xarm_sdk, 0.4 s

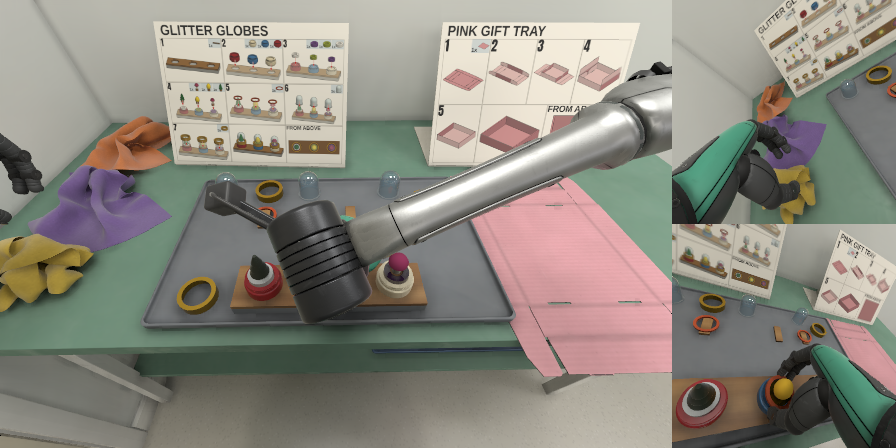R 406 10 73, 9 19 -98, 88 -48 -1, 42, tips 15 17 124, 24 74 126, 7 75 125, -10 42 56, -22 42 51. L 440 400 182, 0 0 -100, -99 -17 0, 39, tips 15 -19 124, 24 -74 125, 6 -74 126, -10 -41 65, -21 -39 59. Base. Head 0 35. Camera 180 0 416, 68 0 -74, 0 -100 0
right.set_servo_cartesian([406.3, 9.6, 73.4, -179.6, -12.0, 61.1])
right.set_gripper_position(375)
right.move_thumb(14.8, 16.9, 124.4)
right.move_index(23.7, 73.9, 125.5)
right.move_middle(6.6, 74.6, 125.0)
right.move_ring(-9.8, 42.0, 56.0)
right.move_little(-21.9, 41.7, 50.6)
left.set_servo_cartesian([440.1, 400.2, 181.5, -179.9, 0.2, -80.1])
left.set_gripper_position(348)
left.move_thumb(14.8, -19.4, 124.4)
left.move_index(23.8, -73.6, 125.4)
left.move_middle(6.0, -73.8, 125.6)
left.move_ring(-9.8, -40.7, 65.5)
left.move_little(-21.3, -39.3, 59.3)
base.move(0.0, 0.0, 0.0)
head.move(-0.1, 35.1)

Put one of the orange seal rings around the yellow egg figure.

right.set_servo_cartesian([407.3, 10.2, 69.8, -179.8, -7.4, 61.1])
right.set_gripper_position(242)
right.move_thumb(16.0, 27.5, 122.4)
right.move_index(23.4, 69.2, 124.0)
right.move_middle(6.4, 68.6, 123.7)
right.move_ring(-9.9, 41.5, 56.6)
right.move_little(-21.2, 40.8, 51.3)
left.set_gripper_position(345)
left.move_thumb(14.9, -19.4, 124.4)
left.move_index(23.7, -72.7, 125.3)
left.move_ring(-9.8, -40.6, 65.6)
left.move_little(-21.1, -39.3, 58.7)
base.move(0.0, -0.1, 0.0)
head.move(-0.2, 35.2)
